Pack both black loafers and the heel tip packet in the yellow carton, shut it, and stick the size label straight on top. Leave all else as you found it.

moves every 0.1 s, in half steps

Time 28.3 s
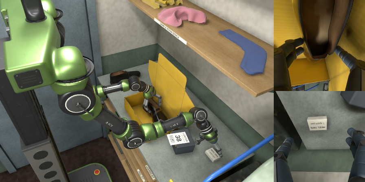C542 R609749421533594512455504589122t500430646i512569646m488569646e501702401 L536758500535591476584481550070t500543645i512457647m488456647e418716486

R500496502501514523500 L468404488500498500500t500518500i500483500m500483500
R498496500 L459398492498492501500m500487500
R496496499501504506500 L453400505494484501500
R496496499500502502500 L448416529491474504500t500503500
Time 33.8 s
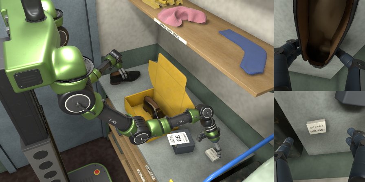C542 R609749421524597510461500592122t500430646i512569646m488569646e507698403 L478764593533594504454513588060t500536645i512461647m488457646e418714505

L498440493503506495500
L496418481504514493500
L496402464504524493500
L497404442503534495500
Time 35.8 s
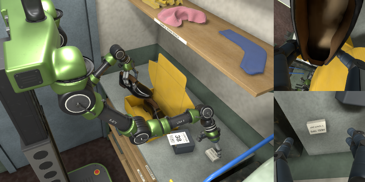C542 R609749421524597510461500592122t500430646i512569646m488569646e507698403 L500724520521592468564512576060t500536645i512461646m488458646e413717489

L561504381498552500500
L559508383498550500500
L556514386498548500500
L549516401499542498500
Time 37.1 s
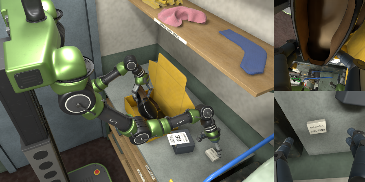C542 R609749421524597510461500592122t500430646i512569646m488569646e507698403 L516728490505592462590512542060t500536645i512461646m488458646e422715487

L498522500
L496546499
L496566499
L496582499
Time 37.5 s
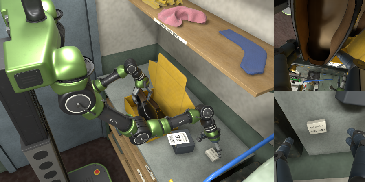C542 R609749421524597510461500592122t500430646i512569646m488569646e507698403 L515736490505592462590512541060t500536645i512461646m488458646e420716487

L496592499
L498592500
L498592500
L498582500
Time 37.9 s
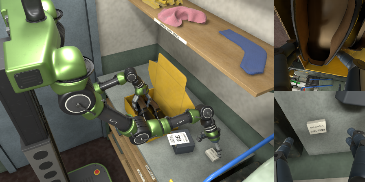C542 R609749421524597510461500592122t500430646i512569646m488569646e507698403 L516749490505592461590512541060t500536645i512461646m488458646e415717485

L496574501
L496560501
L496550501
L498538500
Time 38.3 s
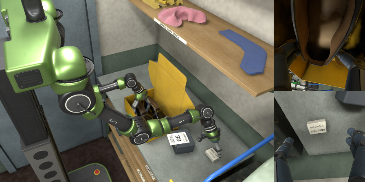C542 R609749421524597510461500592122t500430646i512569646m488569646e507698403 L516761490505592461590512542060t500536645i512461646m488458646e413717485

L498526500
L498514500
hold
hold
hold
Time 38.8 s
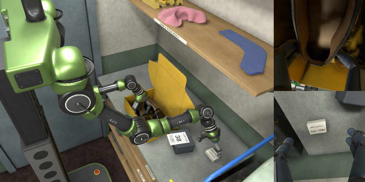C542 R609749421524597510461500592122t500430646i512569646m488569646e507698403 L516764490505592461590512542060t500536645i512461646m488458646e412717485

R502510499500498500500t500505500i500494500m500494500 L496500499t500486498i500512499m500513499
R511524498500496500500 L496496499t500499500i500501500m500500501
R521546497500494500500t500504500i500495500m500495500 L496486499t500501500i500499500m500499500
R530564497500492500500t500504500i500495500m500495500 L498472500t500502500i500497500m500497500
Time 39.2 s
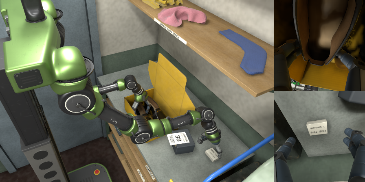C542 R611754420523597511459500591111t500435646i512563646m488563646e508697403 L515763490505592461590512542063t500538645i512459647m488457647e412717485

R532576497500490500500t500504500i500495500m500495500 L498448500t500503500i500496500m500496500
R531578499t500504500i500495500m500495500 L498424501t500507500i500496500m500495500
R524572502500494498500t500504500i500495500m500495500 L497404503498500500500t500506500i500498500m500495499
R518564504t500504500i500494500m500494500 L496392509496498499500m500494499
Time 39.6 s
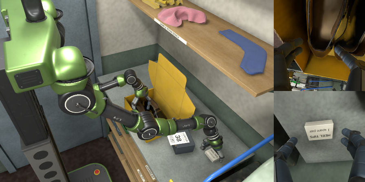C542 R617766420523597511455500589099t500440646i512556646m488556646e515690404 L516751490506592461590512542073t500544645i512456647m488452646e413717485

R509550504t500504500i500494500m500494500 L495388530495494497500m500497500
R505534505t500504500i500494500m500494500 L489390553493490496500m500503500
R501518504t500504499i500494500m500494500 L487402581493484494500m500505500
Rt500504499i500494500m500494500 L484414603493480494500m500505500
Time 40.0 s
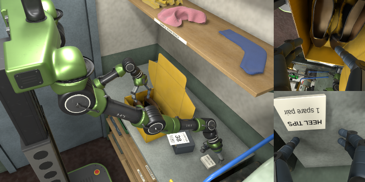C542 R618772421523597512455500589086t500446645i512549646m488549646e522683406 L515734499511590458588511547073t500545645i512456647m488454646e417716487

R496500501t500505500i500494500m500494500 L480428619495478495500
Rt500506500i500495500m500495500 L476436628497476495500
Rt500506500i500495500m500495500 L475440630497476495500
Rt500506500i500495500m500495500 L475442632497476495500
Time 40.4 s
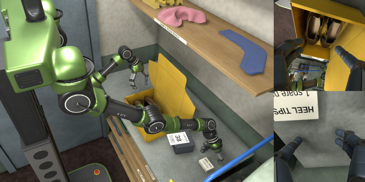C542 R618773421523597512455500589074t500452645i512543646m488543646e522682407 L512724519519589458581510558072t500545645i512456647m488456646e421715493

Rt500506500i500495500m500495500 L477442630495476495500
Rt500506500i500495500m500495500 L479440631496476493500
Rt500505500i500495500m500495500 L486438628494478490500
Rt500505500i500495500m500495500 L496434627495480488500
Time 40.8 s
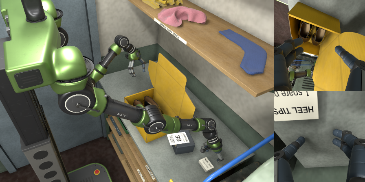C542 R618773421523597512455500589061t500459645i512537646m488537646e522682406 L509714540528586458573509567072t500545645i512456647m488456646e425713502

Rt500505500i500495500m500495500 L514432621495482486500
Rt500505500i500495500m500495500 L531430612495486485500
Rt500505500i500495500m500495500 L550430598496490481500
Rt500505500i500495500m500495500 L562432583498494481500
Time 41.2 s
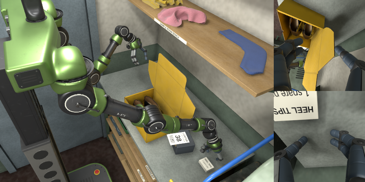C542 R618773421523597512455500589050t500465645i512532646m488532646e522682406 L515703558539582458569505572072t500545645i512456647m488456646e432707515

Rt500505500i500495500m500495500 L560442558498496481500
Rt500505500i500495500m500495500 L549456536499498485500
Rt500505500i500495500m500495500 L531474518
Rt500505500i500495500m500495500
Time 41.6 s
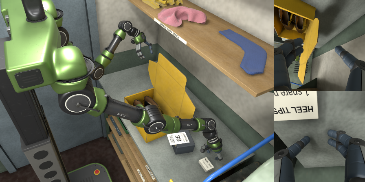C542 R618773421523597512455500589039t500470645i512526646m488526646e522682406 L523697564545579458568500573072t500545645i512456647m488456646e437702522

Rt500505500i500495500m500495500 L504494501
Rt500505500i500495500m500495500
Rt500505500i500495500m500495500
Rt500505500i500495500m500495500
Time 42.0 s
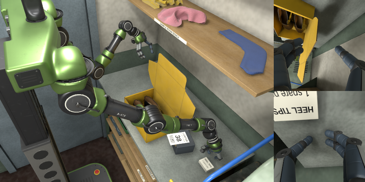C542 R618773421523597512455500589026t500477645i512520646m488520646e522682406 L523696564545579458568500573072t500545645i512456647m488456646e438701522

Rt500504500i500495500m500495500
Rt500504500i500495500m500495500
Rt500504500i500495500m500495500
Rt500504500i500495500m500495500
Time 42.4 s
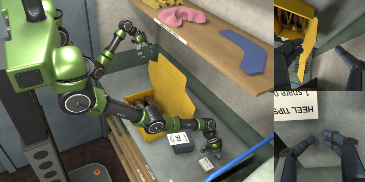C542 R618773421523597512455500589015t500482645i512514646m488514646e522682406 L523696564545579458568500573072t500545645i512456647m488456646e438701522

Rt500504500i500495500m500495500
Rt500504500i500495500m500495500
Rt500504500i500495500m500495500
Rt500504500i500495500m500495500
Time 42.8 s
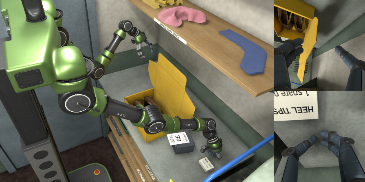C542 R618773421523597512455500589004t500487645i512508647m488508647e522682406 L523696564545579458568500573072t500545645i512456647m488456646e438701522

Rt500504500i500495500m500495500
R495492497t500493500i500511500m500511500
R493482494t500483500i500521500m500521500
R485468486t500476500i500526500m500526500
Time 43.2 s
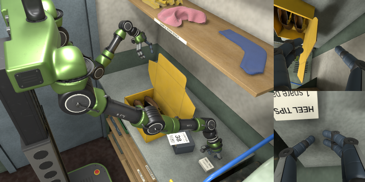C542 R618772421523597512455500589025t500477646i512520647m488520647e521684406 L523696564545579458568500573072t500545645i512456647m488456646e438701522

R477450476t500474500i500528500m500528500
R463442464500502500500t500474500i500528500m500528500
R449440449500504500500t500473500i500529500m500529500
R435448437t500480499i500521499m500521499
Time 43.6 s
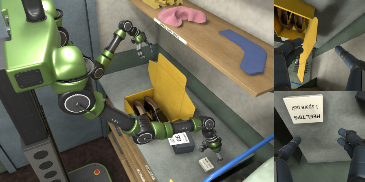C542 R613763415523597511456500590093t500444646i512554648m488554648e511695402 L523696564545579458568500573072t500545645i512456647m488456646e438701522

R428456429500506500500t500488499i500512499m500512499
R433464435500506500500
R445472446500506500500
R462482462
